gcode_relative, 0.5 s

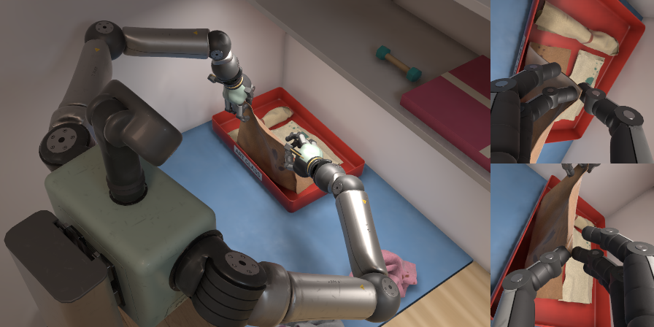R 638 77 207, 37 83 -41, 75 -1 66, 0, tips 0 -11 146, 23 19 146, 0 6 145, -23 20 146. L 682 297 213, 42 6 -91, 90 13 43, 0, tips 0 13 146, 23 -21 147, 0 -2 139, -23 -32 147. Base. Camera -284 -606 1349, 50 47 -73, 69 -73 1

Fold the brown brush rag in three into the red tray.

T1 G91 G1 X27.8 Y-4.8 Z-24.2 A0.0 B0.1 C0.9 S0.0
T2 G91 G1 X11.8 Y-1.6 Z-23.3 A0.7 B-2.2 C-3.1 S0.0
